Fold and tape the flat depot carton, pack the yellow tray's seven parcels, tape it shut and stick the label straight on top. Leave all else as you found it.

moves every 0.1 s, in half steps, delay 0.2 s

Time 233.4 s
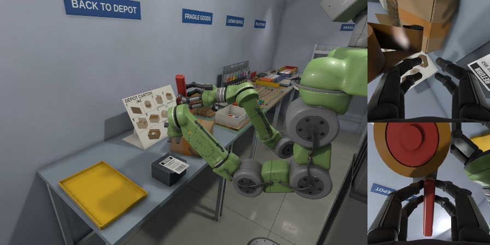C524 R501563458409515539473551419015t518487646i518518646m482516646r482485646e609610443 L492608460487564576502577436028t519521646i518478646m482478646r482522646e557610386

Ri501457473m501461475r501540474 L517502482498458478500
Ri501457473m501460475r501540474 L512500488499474487500
Ri501457473m501460475r501541474 L506500494500488493500
Ri501457473m501460475r501541474 L503500498
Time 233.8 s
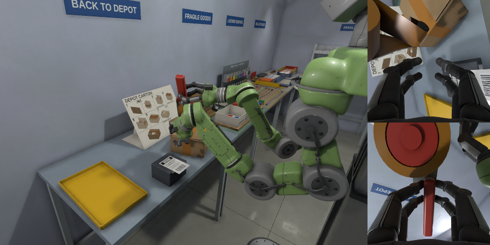C524 R501563458409515539473551419015t518487646i518518646m482516646r482485646e609610443 L495609455475569568539571442028t519521646i518478646m482478646r482522646e566610383

Ri501457473m501460475r501541474
Ri501457473m501461475r501540474
Ri501457473m501461475r501540474
Ri501457473m501461475r501540474
R506496499i501457473m501460475r501541474 L504498502
Ri501457473m501460475r501541474 L505498504
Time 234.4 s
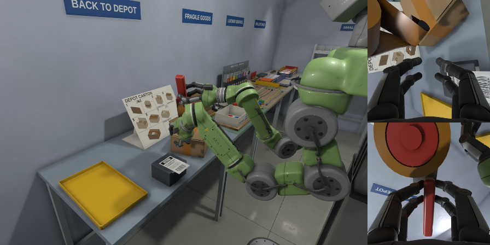C524 R501563458409515539473551418015t518487646i518518646m482516646r482485646e609610443 L495609455474570567543570443028t519521646i518478646m482478646r482522646e567610383

Ri501457473m502460475r502541474
R504496500i502457473m502460475r502541474
Ri502457473m502461475r502540474
Ri502457473m502461475r502540474
Ri502457473m502461475r502540474 B503502505
Ri502457473m502460475r502541474 B509508515
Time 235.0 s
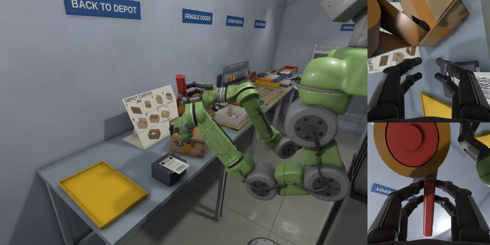C524 R502562458409515539473551418015t518487646i518518646m482516646r482485646e610610443 L496609455474570567543570443028t519521646i518478646m482478646r482522646e567610383

Ri502457473m502460475r502541474 B517515529
Ri502457473m502460475r502541474 B525522541
Ri502456473m502460475r502541474 B531528552
Ri502457473m502460475r502541474 B536533561
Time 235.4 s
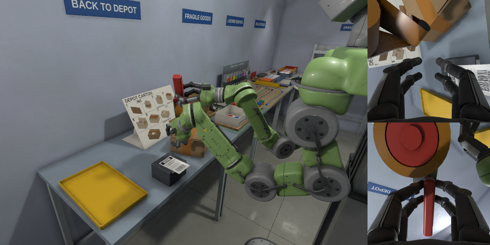C524 R496562453408514535476551417015t518487646i518518646m482516646r482485646e603610442 L490609450471570566545570445028t519521646i518478646m482478646r482522646e563610380

Ri502457473m502461475r502540474 B539537568
Ri502457473m502461475r502540474 B542540574
Ri502457473m502461475r502540474 B544542577
R504496495502500499500i502457473m502461475r502541474 B544542578
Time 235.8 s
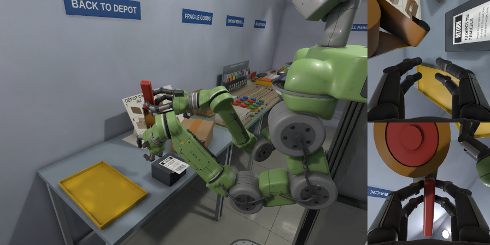C524 R467563427403515519491551414015t518487646i518518646m482516646r482485646e576610434 L462610422461570560554570454028t519521646i518478646m482478646r482522646e548610367

Ri502457473m502461475r502541474 B543542576
Ri502457473m502461475r502541474 B541539571
Ri502457473m502461475r502540474 B537535564
Ri502457473m502461475r502540474 B532530556
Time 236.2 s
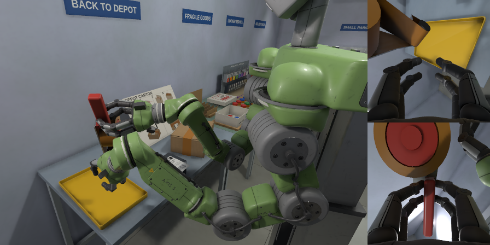C524 R439563385401515496511551415015t518487646i518518646m482516646r482485646e544610418 L435610380448570549563570467028t519521646i518478646m482478646r482522646e532610346

Ri502457473m502461475r502540474 B527524546
Ri502457473m502461475r502541474 B520518535
Ri502457473m502461475r502541474 B513511522
Ri502457473m502461475r502541474 B505504509
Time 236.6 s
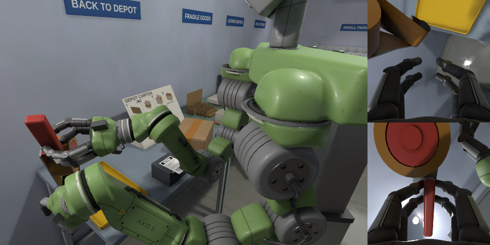C524 R425563350403515480525551418015t518487646i518518646m482516646r482485646e523610401 L422610344440570540568570479028t519521646i518478646m482478646r482522646e523610328

Ri502457473m502461475r502541474
Ri502457473m502461475r502540474
Ri502457473m502461475r502540474
Ri502457473m502461475r502540474
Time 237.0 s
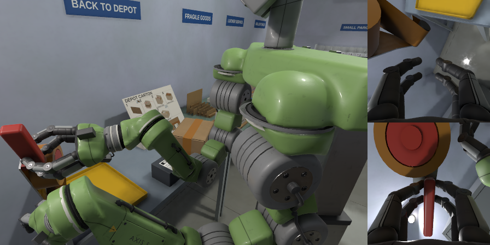C524 R423562342404515476529551419015t518487646i518518646m482516646r482485646e518610396 L420609336439570537569570481028t519521646i518478646m482478646r482522646e522610323

Ri502457473m502461475r502541474
Ri502457473m502461475r502541474
Ri502457473m502460475r502541474
Ri502457473m502461475r502541474
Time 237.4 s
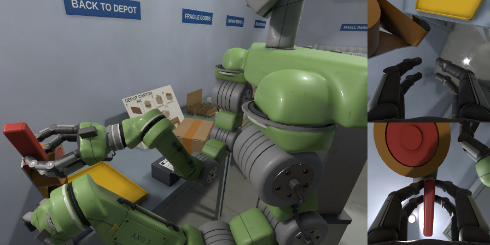C524 R423562342404515476529551419015t518487646i518518646m482516646r482485646e518610396 L420610337439570537569570481028t519521646i518478646m482478646r482522646e521610323

R505496504i502457473m502461475r502541474
R502500508502500499500i502457473m502461475r502541474
R500510531500506488500i502457473m502461475r502540474
R497522560500512477500i502457473m502461475r502540474
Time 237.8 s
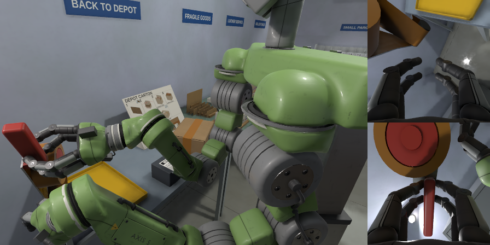C524 R424562343404515476529551419015t518487646i518518646m482516646r482485646e518610396 L421609337439570537569570481028t519521646i518478646m482478646r482522646e521610323

R495532585499518468500i502457473m502461475r502541474
R495540599499522463500i502457473m502461475r502541474
R493542605498524462500i502457473m502461475r502541474
R493542605497524460500i502457473m502461475r502540474
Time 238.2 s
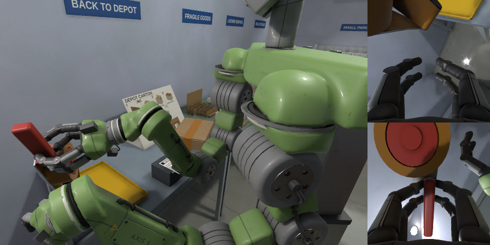C524 R423568353406529483530546416015t518487646i518518646m482516646r482485646e517608399 L420609337439570537569570481028t519521646i518478646m482478646r482522646e521610323

R493542605497524460500i502457473m502461475r502540474
R492542603495524461500i502457473m502461475r502540474
R491542604495526461500i502457472m502461475r502540474
R491542604495526461500i502457473m502461476r502540475
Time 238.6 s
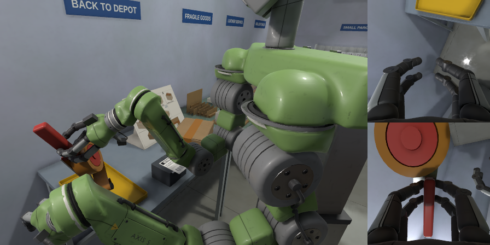C524 R421578376417555496527535410015t518487646i518518646m482516646r482485646e514604405 L421609337439570537569570481028t519521646i518478646m482478646r482522646e521610323

R491542604496526463500i502457473m502461476r502540475
R492544603494526464500i502457473m502461476r502540475
R492544606493526465500i502457473m502461476r502540475
R492544606492526463500i502458474m502462476r502540475
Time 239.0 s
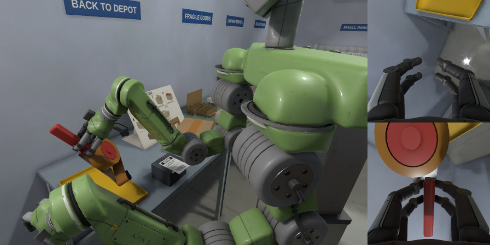C524 R419589398436576507518524404015t518486647i518517646m482516646r482485646e509597412 L421609337439570537569570481028t519521646i518478646m482478646r482522646e521610323

R492544606492528463500i502458474m502462477r502540475
R491544604491528466500i502458474m502462477r502539475
R491546604490526468500i502458474m502462477r502539475
R492544606490526468500t499528485i502459474m502462477r502539476
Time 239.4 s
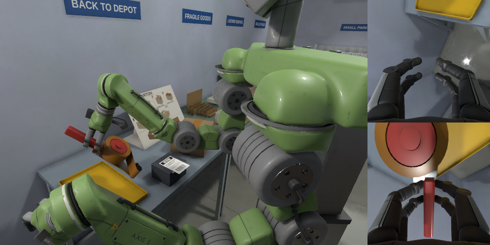C524 R417600421460591511504514401015t518486647i518517646m482516645r482485646e504589421 L421609337439570537569570481028t519521646i518478646m482478646r482522646e521610323

R492544606490526468500i502459474m502462477r502539476
R492544603490526468500i502459475m502462477r502539476
R492546603490526471500t500528485i502459475m502463478r502539476
R491544604489524474500i502460476m502463478r502538477
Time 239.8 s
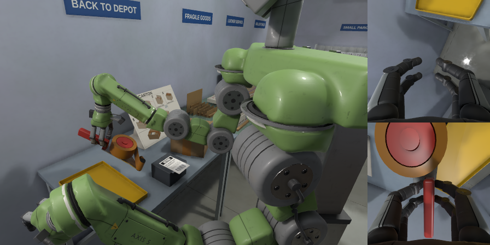C524 R416611443484598509487506401015t518486647i518517646m482516645r482485646e495582431 L421609337439570537569570481028t519521646i518478646m482478646r482522646e522610323

R490546602489524474500t500528485i502460476m502463478r502538477
R491548597490522476500t500527485i502461476m502464479r502538477e435468570
R495560576491518482500i502461476m502464479r502538477
R497574553494512487500i502461476m502464479r502537477
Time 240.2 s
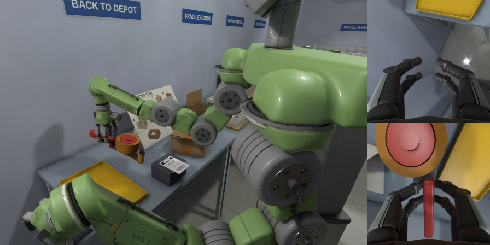C524 R414621466506600500469502405015t518485647i518517646m482516645r482485646e483574444 L421609337439570537569570481028t519521646i518478646m482478646r482522646e522610323

R499580526498506492500i502461476m502464479r502537477
R501576506i502461476m502464479r502537477
R502556496i502461476m502464479r502538477
R501532495i502461476m502464479r502538477
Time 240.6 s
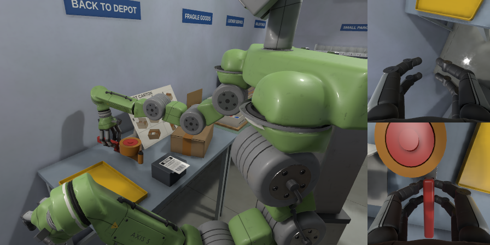C524 R413637478516598493460500408015t518485647i518517646m482516645r482485646e475575454 L420609337439570537569570481028t519521646i518478646m482478646r482522646e521610323

R501512495i502461476m502464479r502538477
Ri502460476m502463478r502538477
Rt499528485i502459475m502462477r502539476
Ri502459475m502462477r502539476
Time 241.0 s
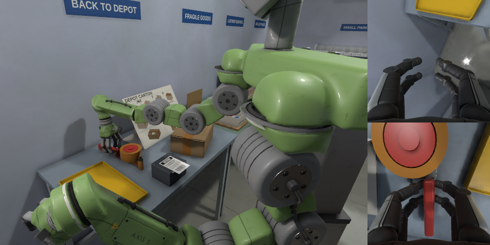C524 R413645478516598493460500408015t518486647i518517646m482516646r482485646e475579454 L421609337439570537569570481028t519521646i518478646m482478646r482522646e521610323

R503504498498500501500t500522489i502467483m502470484r502531483
Rt500508497i501488496m501489496r501512496
Rt500499500i500500501m500500501r500499500
Rt500499500i500501500m500501500
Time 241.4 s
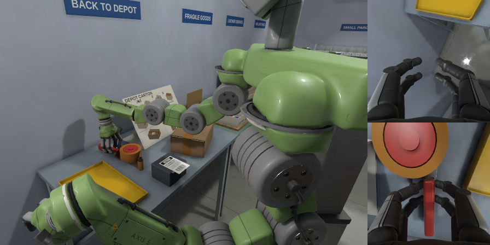C524 R413645478517598493460501408015t518486647i518517646m482516646r482485646e474579453 L421609337439570537569570481028t519521646i518478646m482478646r482522646e521610323

R502504499t500498500i500501500m500501500r500498500
R502498499t500498499i500502499m500502499e498506501 Le497498499
R502488499t500494500i500505500m500505500r500495500
R502470499t500488500i500511500m500511500r500489500
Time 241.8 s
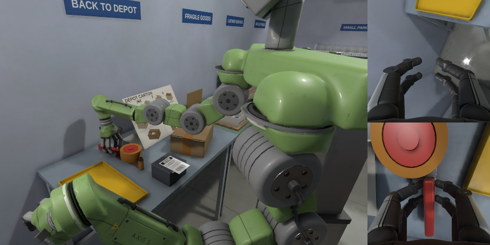C524 R413646478516598493460500408020t518483647i518519647m482519646r482482646e475580454 L421609337439570537569570481028t519521646i518478646m482478646r482522646e521610323

R503454498t500488500i500511500m500512500r500488500
R503442498i500507500m500507500
R503440498m500503500
R503458498
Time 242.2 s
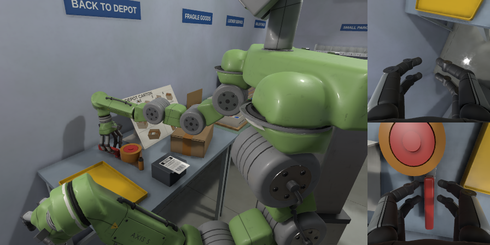C524 R413640478516598493460500408040t518472647i518528647m482528646r482473647e475578453 L421609337439570537569570481028t519521646i518478646m482478646r482522646e521610323

hold
hold
R502498499
R501496497500498500500t500503500i500497500m500498500r500503500 L500494500
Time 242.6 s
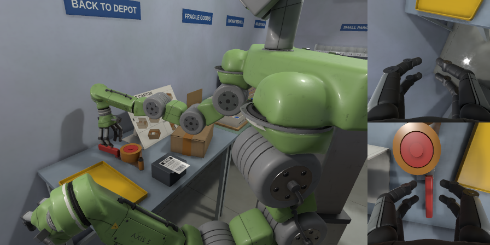C524 R413632478516598493460500408046t518469647i518531647m482530646r482469647e475573453 L421609337439570537569570481028t519521646i518478646m482478646r482522646e521610323

R500494493497490502500t500505500i500495500m500496500r500505500 L496472509501498502500
R502490487492480507500i500495500m500496500 L489446521502496503500
R501486483489470509500t500505500i500495500m500496500r500505500 L480420533503494505500
R499484479487464510500i500496500m500496500r500504500 L477402542503494505500
